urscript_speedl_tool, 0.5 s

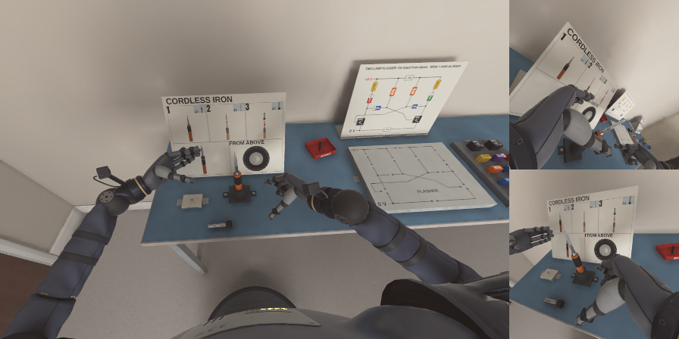R 44 505 284, -71 70 -5, -7 0 100, 70, tips 15 -12 123, 16 101 125, 6 44 74, -10 40 66, -21 39 59. L -180 445 361, 100 0 6, 6 -1 -100, 96, tips 15 12 123, 21 -101 126, 4 -107 125, -13 -107 122, -28 -104 102. Base. Head -8 53. Camera 640, 0 80 61, 100 0 0

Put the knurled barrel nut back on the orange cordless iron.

speedl(in_tool([0.015, -0.016, 0.052, 0.00, -0.40, 0.00]), a=5) # right
rq_move(130) # right
set_thumb([0.000, 0.037, 0.002]) # right
set_index([0.000, -0.038, 0.003]) # right
set_middle([0.000, 0.000, 0.000]) # right
set_ring([0.000, 0.000, 0.000]) # right
set_little([0.000, 0.000, 0.000]) # right
speedl(in_tool([0.000, 0.000, 0.000, 0.00, 0.00, 0.00]), a=5) # left
rq_move(72) # left
set_thumb([0.000, -0.042, 0.003]) # left
set_index([-0.001, 0.034, 0.003]) # left
set_middle([0.000, 0.038, 0.000]) # left
set_ring([0.000, 0.036, 0.000]) # left
set_little([0.001, 0.020, 0.010]) # left
set_base([0.000, 0.000, 0.000])
set_head([0.00, 0.00])
